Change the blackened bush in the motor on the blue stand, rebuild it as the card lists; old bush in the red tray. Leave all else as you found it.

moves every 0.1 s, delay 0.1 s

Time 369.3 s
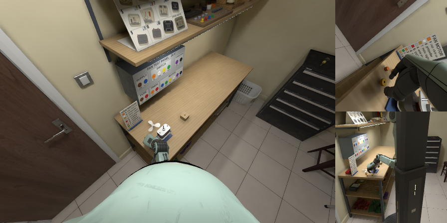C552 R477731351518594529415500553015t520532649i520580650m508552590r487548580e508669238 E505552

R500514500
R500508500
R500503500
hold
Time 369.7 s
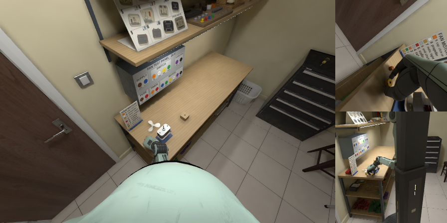C552 R477736351518594529415500553015t520532649i520580650m508552590r487548580e508669239 E505552

hold
Rt500504500i500498500
Rt500506500i500496500
hold
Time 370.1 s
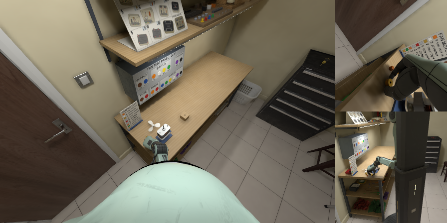C552 R477736351518594529415500553011t520535649i521578650m508552590r487548580e508669239 E505552

Rt500505500i501496500
Rt500502500i500499500
Rt500507498i501493498m500500497r500500498
Rt501513496i502488496m500499496r500500496
Rt501514495i502486496
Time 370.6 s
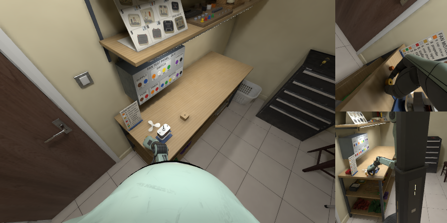C552 R477736351518594529415500553008t520538649i521576650m508553588r487548579e508669239 E505552

R500495500t501515496i502486496m500500496r500500496
R500485500t501514496m500500496r500500497
R501472502m500500496r500500497
R503460504m500500496r500500497
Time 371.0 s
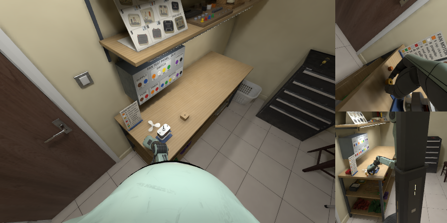C552 R477731351518594529415500553006t520539648i521576650m508552583r487548574e508669238 E505552

R507454507
R510453511m500500496r500501497
R514454515
R517456518m500501497r500501497
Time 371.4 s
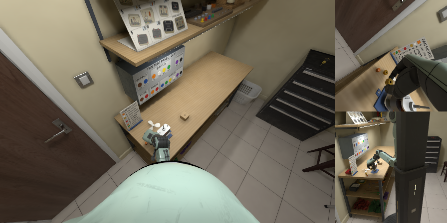C552 R480711355518594529415500553006t520539648i521576650m508552579r487549571e507669243 E505552

R519461521
R519469521m500501498r500501498
R517483518
R511501512m500501499r500502499
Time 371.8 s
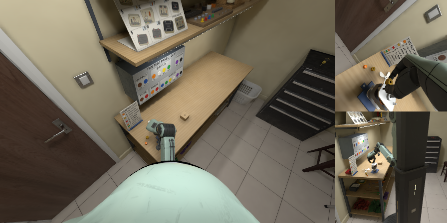C552 R488696364518594529415500553007t520539648i521576650m508553576r487550568e507669255 E505552

R505513506
R502516502
R500513500
hold
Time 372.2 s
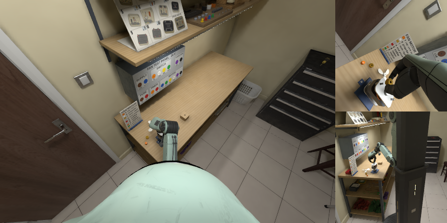C552 R490701366518594529415500553007t520539648i521576650m508554575r487552567e507669255 E505552

R500501500
hold
hold
R500501500
R501502500
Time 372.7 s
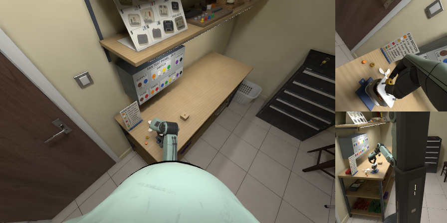C552 R490702366518594529415500553007t520539648i521576650m508554575r487552567e507669255 E505552

R501504500
R500505500
R500504500
hold
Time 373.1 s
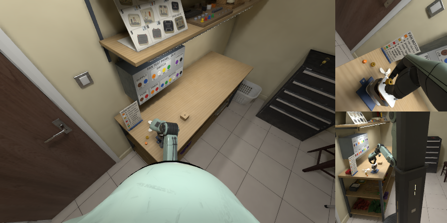C552 R491704366518594529415500553007t520539648i521576650m508554575r487552567e507669254 E505552

hold
hold
R500503500
R500506500
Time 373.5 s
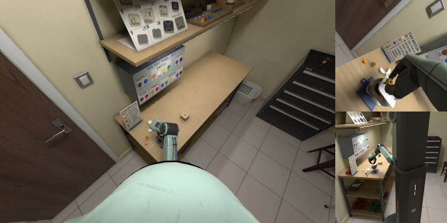C552 R491704366518594529415500553007t520539648i521576650m508554575r487552567e507669254 E505552

R500507499
R500505500
hold
R500502500
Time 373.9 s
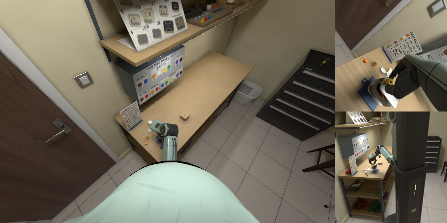C552 R491706366518594529415500553007t520539648i521576650m508554575r487552567e507669254 E505552

hold
hold
R500502500500499500500t500507498i501493498
Rt500501500i500499500
Rt500499500i500501500
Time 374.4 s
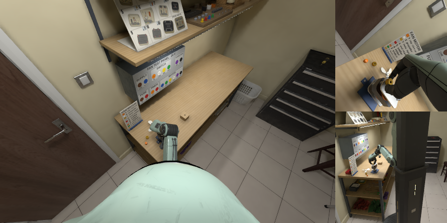C552 R490706366518594530415500552008t520539648i521576650m508554575r487552567e507669254 E505552

hold
Rt500499500i500501500
Rt500499500i500501500
R500499500t500498500i499503500
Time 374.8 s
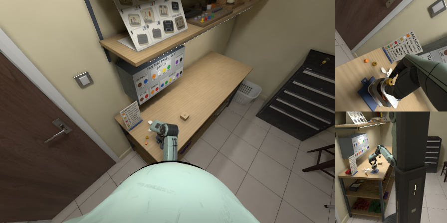C552 R491707366518594529415500552011t520537649i521578650m508554575r487552567e507669253 E505552

R500498499i500502500
R500498491500501500500t500497500m500499503r500499502
R501499483t500497500m500498508r500499506
R505500485m500498508r500499506
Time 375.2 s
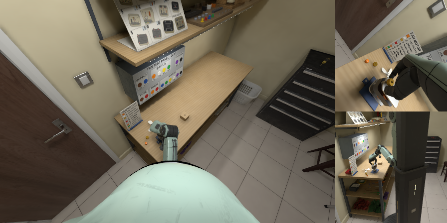C552 R491706362518594529415500553015t520534649i520582650m508553579r487551570e507669249 E505552

R508500491i500497500m500500506r500499506
R504500500m500500503r500498503
R500501508i500494499r500499502
R500501512i500493499
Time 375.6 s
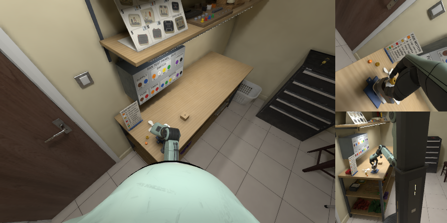C552 R492706361518594529415500553015t520533649i521582650m508552585r487549575e507669249 E505552

R503500514
R508500513i499495499
R512500511
R513500506
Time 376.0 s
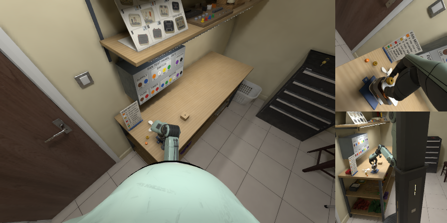C552 R494706366518594529415500553016t520532649i520583651m509552585r487549576e508669253 E505552

R510500503i500492498
R493500508i501491498
R477500514i501491498
R481500508i500496499
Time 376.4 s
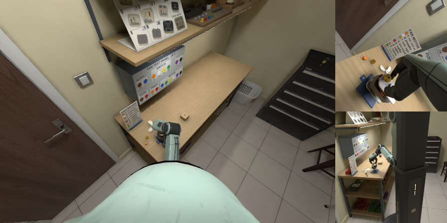C552 R490706370518594529415500553012t520532649i521575649m509552585r487549576e507668258 E505552

R493500496i499503501m499500502r500499502
R497500490i499505501
R495500489
R492500491t504504499
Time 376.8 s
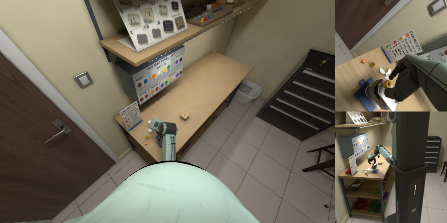C552 R488706367518594529415500553018t517529649i520579650m508552587r487548578e507669254 E505552

R490500494
R488500498t504506499
R492500499t504508499
R511500490t502510499
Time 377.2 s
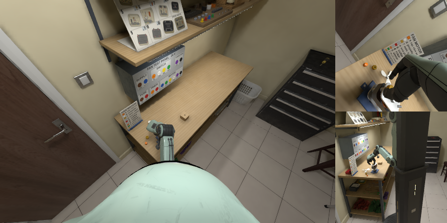C552 R485706365518594529415500553019t521528649i520579650m508552587r487548578e507669253 E505552

R529500481t500510499
R521500489t499502500m500500501
R505500502t498497500r500500501
R500500511
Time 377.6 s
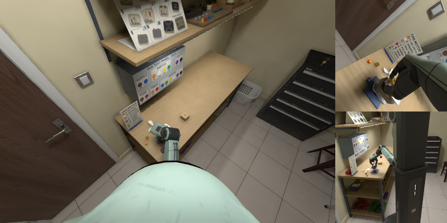C552 R492706362517594529415499553014t521535648i520583650m508552588r487548578e507669249 E505552

R502500514i500496500
R507500514
R511500510i499495499
R512500506
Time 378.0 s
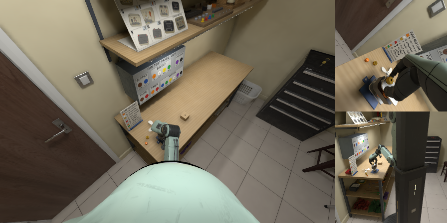C552 R494706366518594529415500553017t520533648i520584651m508552588r487548579e508669253 E505552

R509500503i500492499
R492500509i501492499
R476500514i501491499
R481500508i500498499
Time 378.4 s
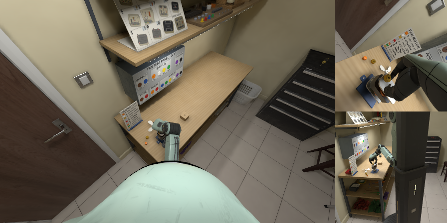C552 R490706370518594529415500553013t520533648i521577650m508552588r487548579e507668257 E505552

R493500496i499502500m500500501r500500501
R497499490i499504500
R496500489
R493500491t503504500
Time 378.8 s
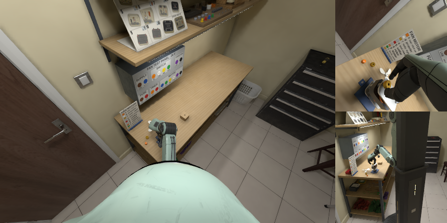C552 R488706367518594529415500553018t517529649i520579650m508552589r487548579e507669254 E505552

R490500494t504505500
R488500498t504506500
R491500499t504509499
R511500490t502511499
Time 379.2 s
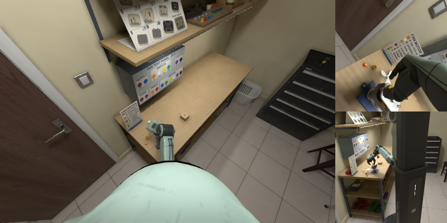C552 R485706366518594529415500553020t521527650i520580650m508552589r487548579e507669253 E505552

R529500481t500511498
R521500488t499502499
R504500502t498497500
R500501511t498495501
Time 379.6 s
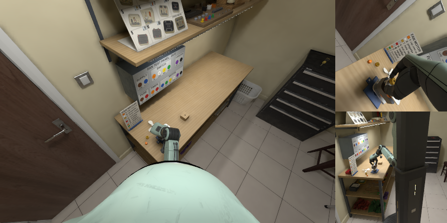C552 R492706362517594529415499553013t521535648i520583650m508552589r487548579e507669249 E505552

R503500514i500496500
R507500513i500496500
R510500510
R512500506i500493499
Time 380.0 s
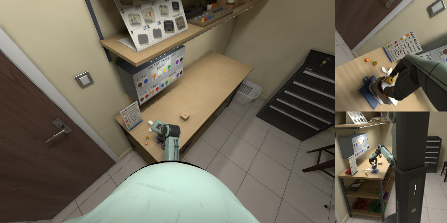C552 R494706366518594529415500553017t519532649i520584651m508552589r487548579e508669253 E505552

R512500502
R508500500i501491499
Ri501491498
Ri501492498
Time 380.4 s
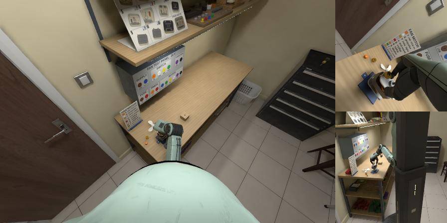C552 R497706367518594529415500553017t519532649i520582651m508552589r487548579e508669254 E505552

Ri501492498
hold
R497500499i501492499
R484500506
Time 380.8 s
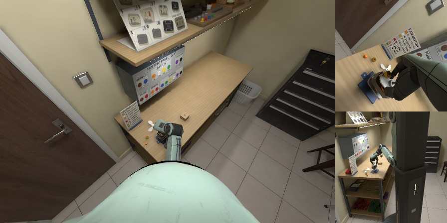C552 R496706367518594529416500554015t519532649i520580650m508552589r487548579e508669254 E505552

R472500513
R479500507
R492500496i499504500
R497500490t501503499i499506501
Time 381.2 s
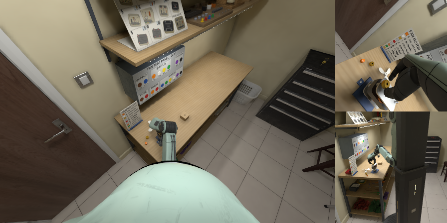C552 R489707369519594529415500553015t517529649i521575649m508552589r487548579e507668256 E505552

R496499489t503504499
R492499491
R489500494t504505499
R488500498t504506499i500501500
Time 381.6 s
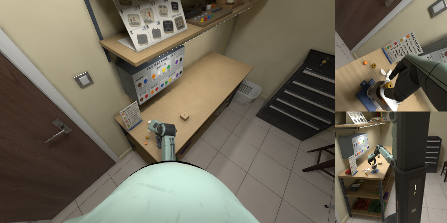C552 R486706366518594529415500553020t518527649i520579650m508552589r487548579e507669253 E505552

R492500499t504508499
R511500490t502510499
R528500482
R521500489t499502500m500500501
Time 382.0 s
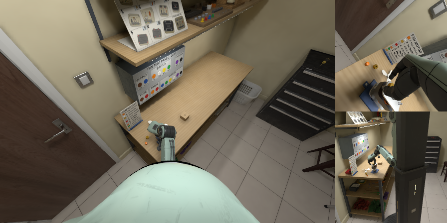C552 R491706361518594529415500553012t522536648i520580650m508552589r487548579e507669248 E505552

R505500502t498497500
R500501511
R502501514t498497500i499496499
R507500513i499496499
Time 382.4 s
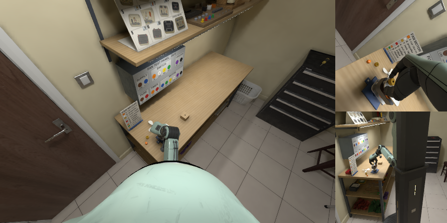C552 R492707364518594529415500553016t520533648i521583651m508552590r487548579e508669251 E505552

R510500510
R512500506i500494499
R510500503i500493499
R492500509i501492498
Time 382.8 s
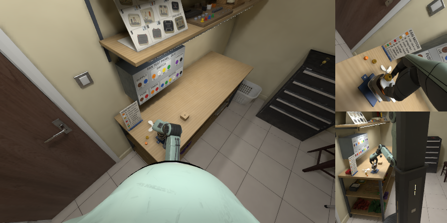C552 R495706367518594529415500553017t519532648i520584651m508552590r487548579e508669254 E505552

R476500515i501491498
R481499508i500497499
R493499496i499502501
R497500490t501502500i499504501
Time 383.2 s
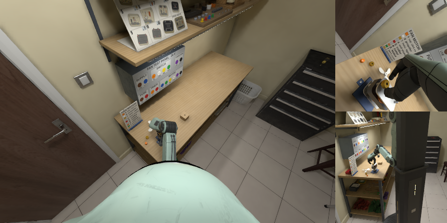C552 R489706369518594529415500553016t517530649i521577649m508552590r487548579e507668256 E505552

R496500489t503503500
R492500490t504504500
R489500494
R488500498t505506499
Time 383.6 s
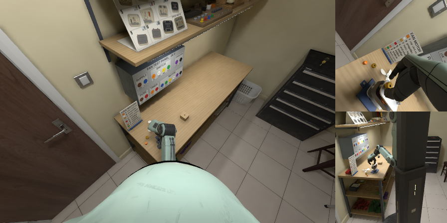C552 R486706366518594529415500553020t518527649i520580650m508552590r487548579e507669253 E505552

R492500499t504508499
R511500490t503510498
R528500481t500510498
R521500489t499502499
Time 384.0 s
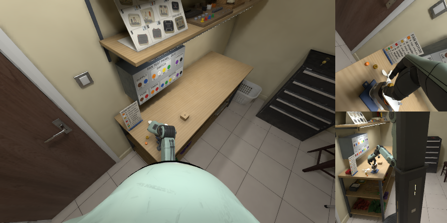C552 R491706361518594529415500553012t522535648i520580650m508552590r487548579e507669248 E505552

R505500502t498497500
R500500511t498496501i500496500
R502500514i500496500
R507500514
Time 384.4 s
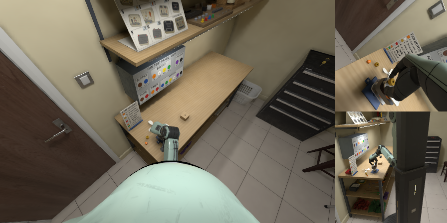C552 R492706364518594529415500553016t520532648i520583651m508552590r487548579e508669251 E505552

R510500510i500495499
R512500505i500494499
R509500503i500493498
R492500509i501492498
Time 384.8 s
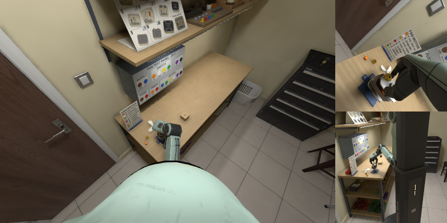C552 R495706367518594529415500553017t520532649i520584651m508552590r487548579e508669254 E505552

R476500515i501491498
R481500508i500497500
R494500496i500502501
R498500490i500504501
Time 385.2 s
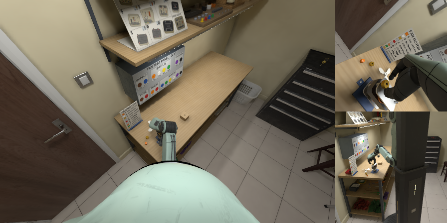C552 R489706369518594529415500553016t517529649i521577650m508552590r487548579e507668256 E505552

R496500489
R492500491t503504499i499502500
R489500494t504505499
R488500497
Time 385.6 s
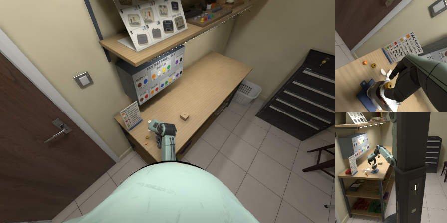C552 R486706366518594529415500553021t518526649i520580650m508552590r487548579e507669253 E505552

R492500498t504509499
R511500490t502510499
R529500482t501510499
R522500489t499502500
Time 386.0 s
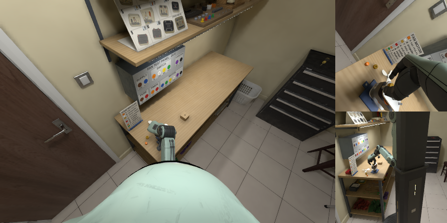C552 R491706361518594529415500553012t522535648i520581650m508552590r487548579e507669248 E505552

R504500502t498497500
R500500511i501494499
R502500514i500495499
R507500513i500495499
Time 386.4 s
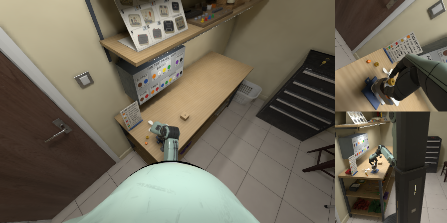C552 R492706364518594529415500553016t520533648i521583650m508552590r487548579e508669251 E505552

R511500510
R512500505i500494499
R512500501i500493499
Ri500492499
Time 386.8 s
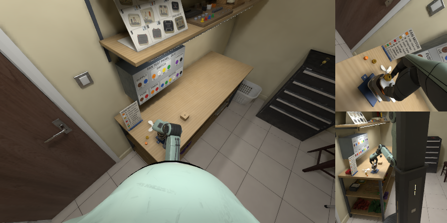C552 R496706367518594529415500553017t520532648i520584650m508552590r487548579e508669254 E505552

R503500499i501491499
Ri501492499
Ri501492499
Ri501492498
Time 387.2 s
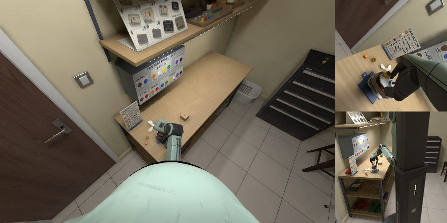C552 R497706367518594529416500554015t520532648i520582651m508552590r487548579e508669254 E505552

Ri501492498
R497501499i501492498
R484500506
R472500512
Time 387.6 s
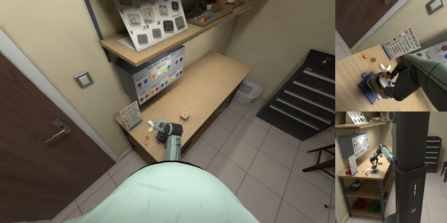C552 R494706368518594529416500554013t520532648i521576649m508552590r487548579e507669255 E505552

R479500507i500498500
R492500497i499504501
R497500491i499506501
R496500489
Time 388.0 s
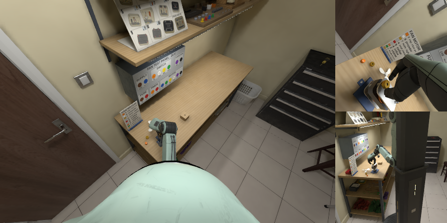C552 R489706368518594529415500553017t517529649i521577650m508552590r487548579e507669255 E505552

R492500490t503504500
R489500494t504505500
R488500498
R492500499t504509499
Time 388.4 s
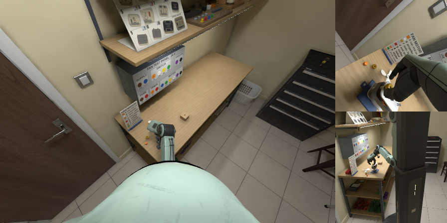C552 R485706366518594529415500553021t519526650i520580650m508552590r487548579e507669253 E505552

R511500490
R528500481t501511498
R521500489t499503499
R504500502t498498500
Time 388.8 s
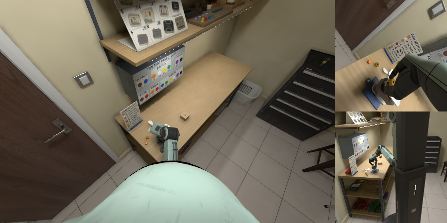C552 R492706361517594529415499553013t521536648i520585650m508552590r487548579e507669248 E505552

R500500511t498496501
R502500514i500495500
R507500513
R511500511
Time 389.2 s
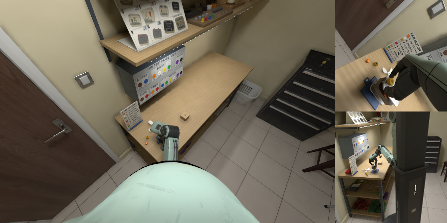C552 R493706365518594529415500553017t520532649i520584651m508552590r487548579e508669252 E505552

R513500506i500494499
R511500503i500492498
R503500503i500490498
R494500503i501491498
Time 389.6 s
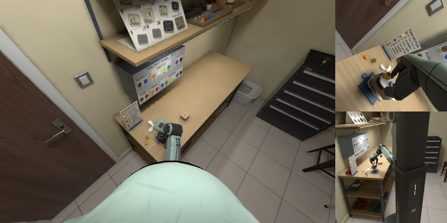C552 R496706367518594529415500553016t519532649i520582650m508552590r487548579e508669254 E505552

R487500499i500492498
R484500495500498500500
R489500494500491500500i500497499
R496499496500485500500
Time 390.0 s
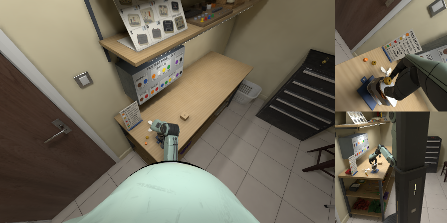C552 R491707366517594530412500548014t519532649i521578649m508552590r487548579e507669254 E505552

R501499499500482500500
R502500500500481500500i499499500
R502501500499481500500i499500500
R501500500499481500500i499500500
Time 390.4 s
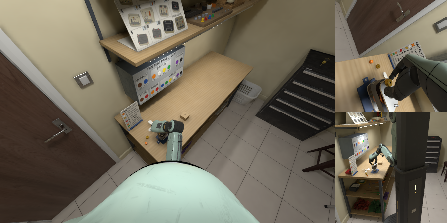C552 R491706366508594534402500522014t519532649i521578649m508552590r487548579e508668261 E505552

R501500500500482500500i499501500
R501500500500483500500
R501499500499489500500i499501501
R500500500i500502501
